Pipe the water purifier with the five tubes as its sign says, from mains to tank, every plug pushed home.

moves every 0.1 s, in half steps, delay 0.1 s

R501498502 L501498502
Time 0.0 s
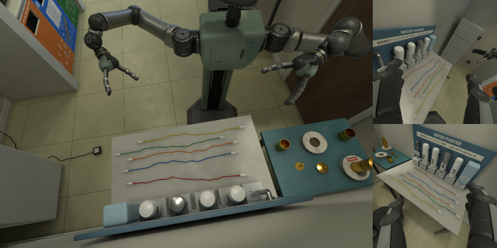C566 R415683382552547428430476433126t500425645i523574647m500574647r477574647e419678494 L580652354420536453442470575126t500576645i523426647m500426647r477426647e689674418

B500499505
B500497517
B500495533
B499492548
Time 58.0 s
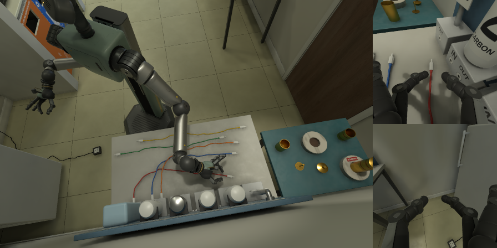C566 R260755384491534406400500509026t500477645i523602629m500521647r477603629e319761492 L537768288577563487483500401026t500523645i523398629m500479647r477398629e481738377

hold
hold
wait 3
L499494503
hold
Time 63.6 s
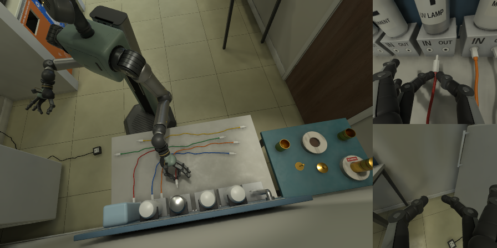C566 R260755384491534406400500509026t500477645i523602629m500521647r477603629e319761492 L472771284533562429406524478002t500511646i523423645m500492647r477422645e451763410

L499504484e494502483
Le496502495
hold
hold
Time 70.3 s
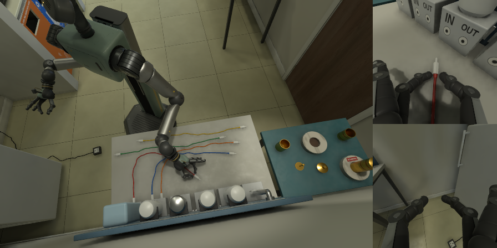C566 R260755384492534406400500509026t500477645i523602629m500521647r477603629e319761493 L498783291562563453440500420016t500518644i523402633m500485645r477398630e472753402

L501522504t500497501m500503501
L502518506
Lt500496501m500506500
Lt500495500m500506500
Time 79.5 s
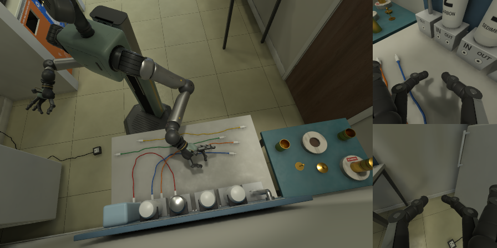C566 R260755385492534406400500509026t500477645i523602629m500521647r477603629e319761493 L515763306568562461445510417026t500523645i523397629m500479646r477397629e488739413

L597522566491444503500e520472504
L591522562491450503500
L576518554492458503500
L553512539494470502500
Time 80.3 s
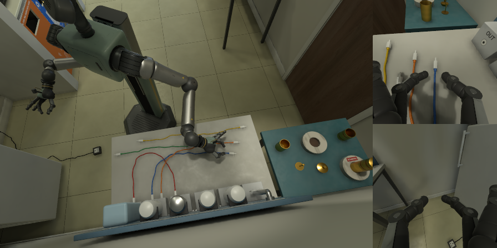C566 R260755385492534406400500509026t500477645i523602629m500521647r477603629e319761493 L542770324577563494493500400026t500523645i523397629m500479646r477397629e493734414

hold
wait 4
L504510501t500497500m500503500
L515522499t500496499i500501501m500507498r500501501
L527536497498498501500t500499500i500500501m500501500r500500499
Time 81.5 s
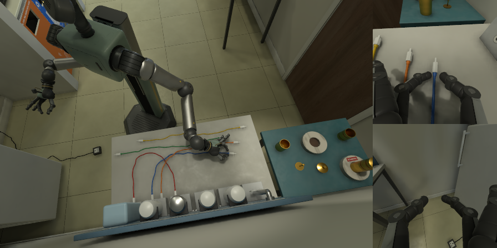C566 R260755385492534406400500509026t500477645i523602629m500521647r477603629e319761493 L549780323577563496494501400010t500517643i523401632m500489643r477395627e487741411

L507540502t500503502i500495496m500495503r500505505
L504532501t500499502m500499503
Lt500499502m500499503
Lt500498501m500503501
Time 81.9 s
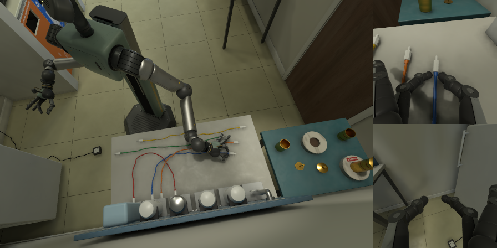C566 R260755385492534406400500509026t500477645i523602629m500521647r477603629e319761493 L550784323577564498493505400011t500515644i523400631m500487646r477387617e486742408

Lt500497501m500505500
Lt500497501m500505500
Lt500496501m500505500
Lt500501500m500502499
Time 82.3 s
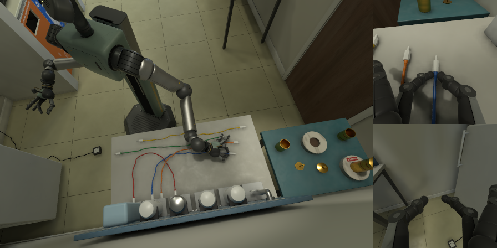C566 R260755385492534406400500509026t500477645i523602629m500521647r477603629e319761493 L550784323577564498493505400005t500513645i523398630m500491647r477387617e485743408

Lt500492497i500501500m500514494
Lt500484492i500503503m500525486
Lt500478489i500506505m500532480
Li500506505
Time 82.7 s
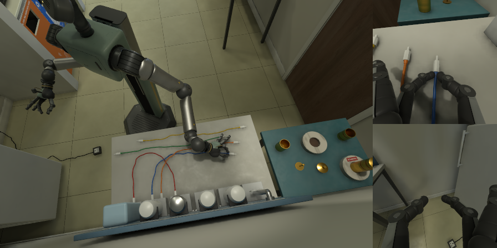C566 R260755385492534406400500509026t500477645i523602629m500521647r477603629e319761493 L550784323577564498493505400002t500512645i523402633m500493646r477387617e485743408

Li500507505m500530481
Li500506504
Li500504503
L503520503i500505503
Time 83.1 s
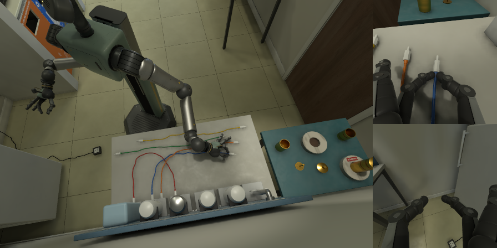C566 R260755385492534406400500509026t500477645i523602629m500521647r477603629e319761493 L550784323577564498493505400001t500512644i523410639m500493646r477387617e485743408

L503514503
L503504503i500502501
L503490501486500496500t500481491i500503501m500528483
L499474498488506496500t500485493m500523487
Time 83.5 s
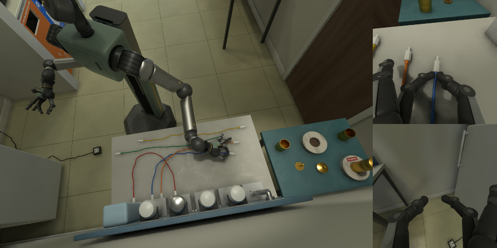C566 R260755385492534406400500509026t500477645i523602629m500521647r477603629e319761493 L550783323577564498494505400000t500511644i523414641m500493646r477388619e486742408

L484456491492516496500m500523488r500509509
L464440483497528497500i500502501m500524487r500509508
L442438471502538495500t500487494i500502501m500520489r500509508e497498539
L425444460506546494500t500492497i500503502m500513494r500508506
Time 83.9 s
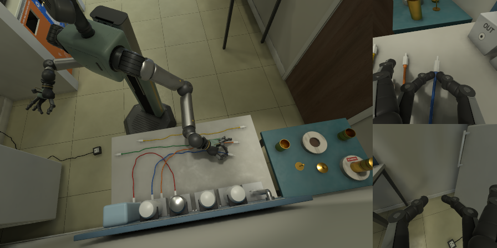C566 R260755385492534406400500509026t500477645i523602629m500521647r477603629e319761493 L545774320576563485478503402001t500512644i523417643m500493646r477403634e486742413

L415462455506548494500t500495498i500501500m500509496r500504503
L411476450506550494500i500496498r500501500
L412488452506550494500i500493496m500509496r500499499
L410494453509550495500i500493496r500498498e449540507
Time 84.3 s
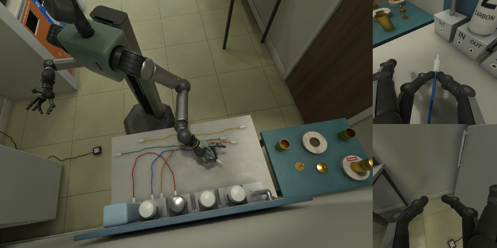C566 R260755385492534406400500509026t500477645i523602629m500521647r477603629e319761493 L526766309569561461445510417002t500512645i523416642m500493647r477409638e482745419

L410498453509548495500i500494496r500500499
L409498451507548496500i500495497r500500499
L414502453507546496500i500496497r500499499
L417508455507546496500i500497498r500497499e429540478
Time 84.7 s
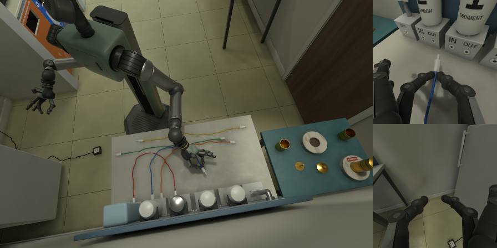C566 R260755385492534406400500509026t500477645i523602629m500521647r477603629e319761493 L506766298554561443420517443002t500512645i523409638m500492647r477409637e471754419

L422518459507542496500i500497498e442530480
L431526465505536496500r500499499e454522482
L438530466506532498500r500498498e466516482
L447530468506528498500e480510479
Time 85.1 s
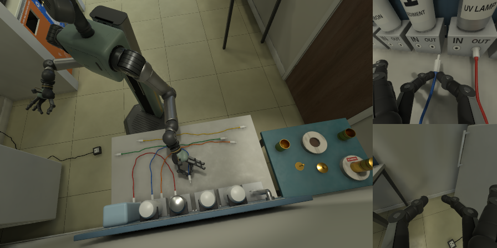C566 R260755385492534406400500509026t500477645i523602629m500521647r477603629e319761493 L489771290538563432408522469002t500512645i523406636m500492647r477406637e459760415

L467522467504518499500r500495496
L488512472500508500500
L498502482i500502501r500496497
L501500496500502500500i500503502r500498498
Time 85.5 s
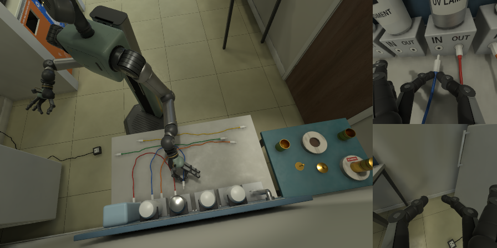C566 R260755385492534406400500509026t500477645i523602629m500521647r477603629e319761493 L483775283530564429405524481002t500512645i523406636m500492647r477406636e457761410

Li500503502r500499499
hold
hold
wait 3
Li500501501
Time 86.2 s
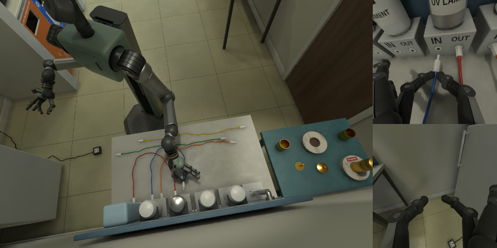C566 R260755385492534406400500509026t500477645i523602629m500521647r477603629e319761493 L483775282530564429405524481002t500512645i523409638m500492647r477407637e457761410

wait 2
L501498497503498501500
L500498494504494501500
L501498491504492501500
L501500491507494502500
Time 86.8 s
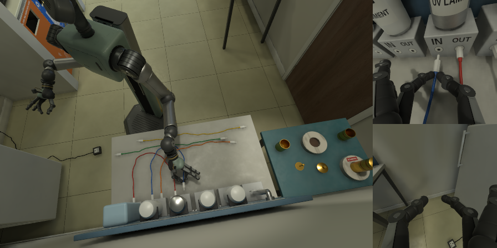C566 R260755385492534406400500509026t500477645i523602629m500521647r477603629e319761493 L483775281532566432405524479002t500512645i523410639m500492647r477407637e457761408

L501498489507494502500
L501498489506492500500
L502498487504494501500
L502498482
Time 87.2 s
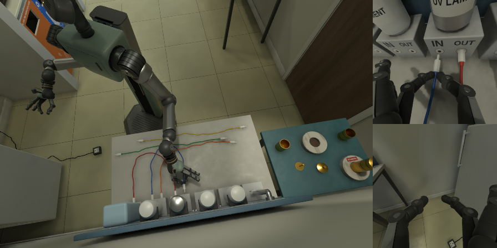C566 R260755385492534406400500509026t500477645i523602629m500521647r477603629e319761493 L483775279535569436406525476002t500512645i523410639m500492647r477407637e459760403

L502498480
L502496480
L502498482
L503498478
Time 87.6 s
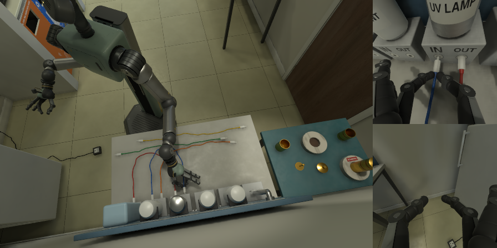C566 R260755385492534406400500509026t500477645i523602629m500521647r477603629e319761493 L484776275535570437406525475002t500512644i523410639m500492647r477407637e460759398

L505500471
L507504470i500499499r500496497
L507502466i500498498
L507500459i500497498r500496497
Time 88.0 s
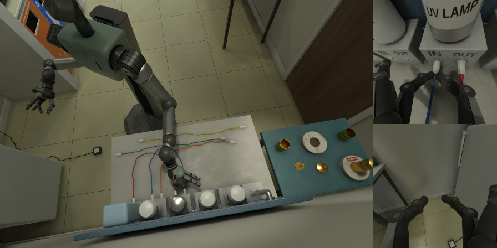C566 R260755385492534406400500509026t500477645i523602629m500521647r477603629e319761493 L484776272535570438406525476001t500510643i523409638m500492646r477406637e460758395

L510502461i500497498
L509504471r500498498
L507504483i500499499
L507504496i500499499
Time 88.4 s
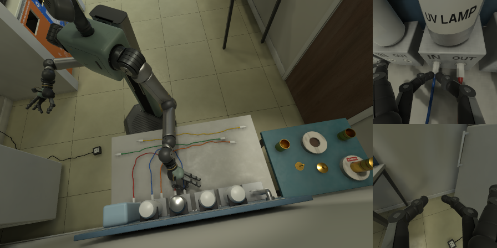C566 R260755386492534406400500509026t500477645i523602629m500521647r477603629e319761493 L484775271535570438406525475001t500510643i523406636m500491646r477404635e461758393

L504504507e504500518
L501504515
L501504515
hold
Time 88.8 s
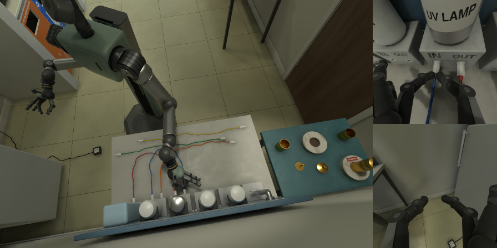C566 R260755384492534406400500509026t500477645i523602629m500521647r477603629e319761492 L484776272534569437406524476001t500511644i523406635m500493646r477406637e461758395

hold
hold
L499502504i500499500
L501502504t500499499i500497498m500502498r500493494
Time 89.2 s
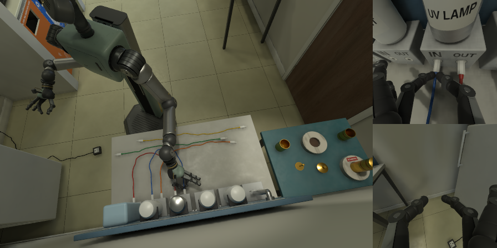C566 R260755385492534406400500509026t500477645i523602629m500521647r477603629e319761493 L484775272535569437406524475000t500511644i523406635m500494646r477406637e461758396

L501500504t500506500i500495496m500492500r500493495
L501496508t500510501i500494495m500486501r500495496
L500486513t500511501i500494495m500485501r500496497
L498472520m500491501r500496496
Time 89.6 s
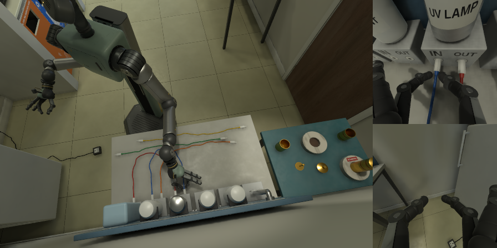C566 R260755385492534406400500509026t500477645i523602629m500521647r477603629e319761493 L484775273535570437406524475015t500517645i523400631m500485646r477401633e460759396

L500456532500496500500t500504500m500496500
L509446545498490501500t500501500r500497497
L530452564494478502500
L553468579492466503500
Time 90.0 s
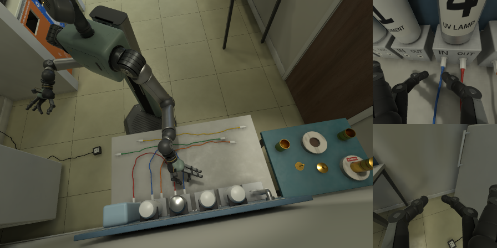C566 R260755384492534406400500509026t500477645i523602629m500521647r477603629e319761493 L486766281537569438407523470026t500523645i523397629m500479647r477401632e457760398

L570480586490458501500
L576488586490454501500
L577494583491454503500
L575498584489452504500r500496496
